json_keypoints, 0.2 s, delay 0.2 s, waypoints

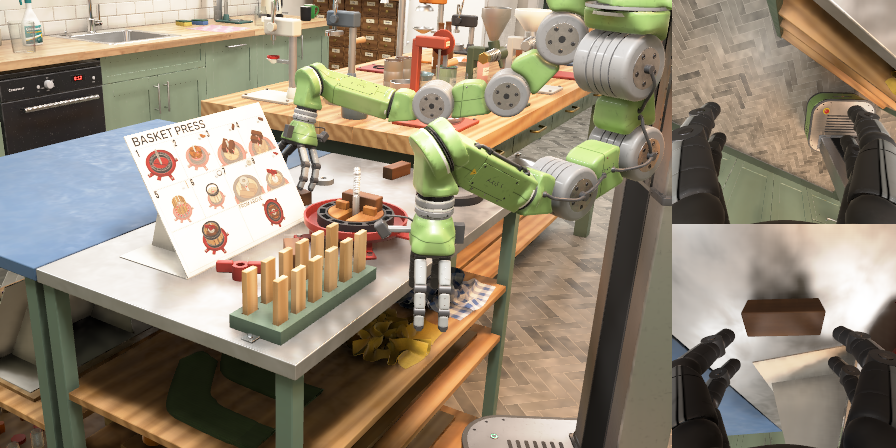R 694 -286 61, 20 21 -96, -72 69 0, 101, tips 19 -59 147, 18 59 147, -18 59 147, -18 -59 147. L 404 428 91, 0 0 -100, 0 -100 0, 126, tips 18 74 147, 18 -74 147, -18 -74 147, -18 74 147. Base. Camera 521 1514 630, 3 -93 -36, -100 -4 2
{"right": {"points": [669.6, -310.9, 176.1, 737.3, -327.5, 61.1, 650.0, -243.6, 61.4], "thumb": [18.7, -58.5, 146.5], "index": [18.4, 58.6, 146.8], "middle": [-18.4, 58.6, 146.8], "ring": [-18.4, -58.9, 146.8]}, "left": {"points": [403.9, 427.6, 211.2, 403.6, 354.5, 91.2, 403.7, 500.6, 91.1], "thumb": [18.4, 74.0, 146.6], "index": [18.4, -74.1, 146.5], "middle": [-18.4, -74.1, 146.5], "ring": [-18.4, 74.1, 146.5]}, "base": [0.0, 0.0, 0.000]}

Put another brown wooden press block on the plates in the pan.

{"right": {"points": [669.0, -311.4, 147.8, 728.2, -319.2, 33.1, 659.1, -251.9, 33.4], "thumb": [18.7, -46.0, 146.5], "index": [18.4, 45.4, 146.8], "middle": [-18.4, 44.3, 146.8], "ring": [-18.4, -44.6, 146.8]}, "left": {"points": [403.3, 428.1, 211.1, 403.2, 355.0, 91.1, 403.2, 501.1, 91.0]}, "base": [-0.1, -0.3, 0.000]}
